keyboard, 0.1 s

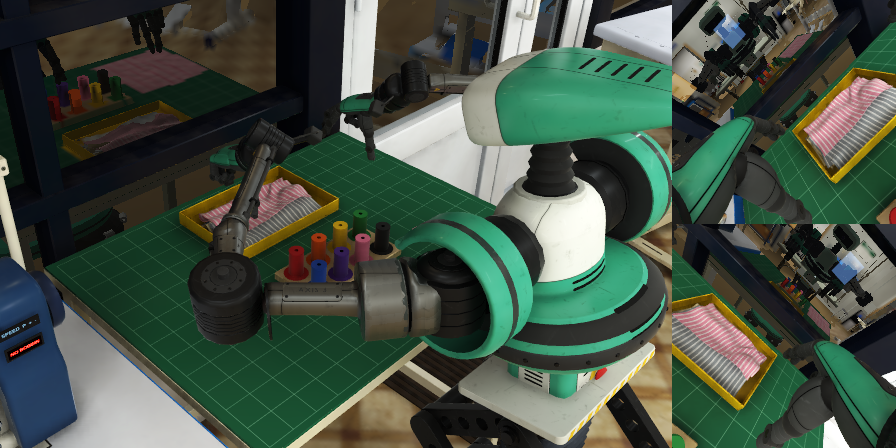R 55 781 1434, -12 98 12, -82 -17 54, 96, tips 15 -12 123, 24 106 124, 6 106 125, -10 40 66, -21 39 59. L -152 780 1223, -12 99 12, 54 16 -82, 96, tips 15 13 123, 24 -105 124, 7 -106 125, -10 -40 66, -22 -39 59. Base. Camera 1764, 2 57 82, 100 -4 0

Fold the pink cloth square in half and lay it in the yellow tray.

R> d5 r2 s3 L> d3 r2 s5
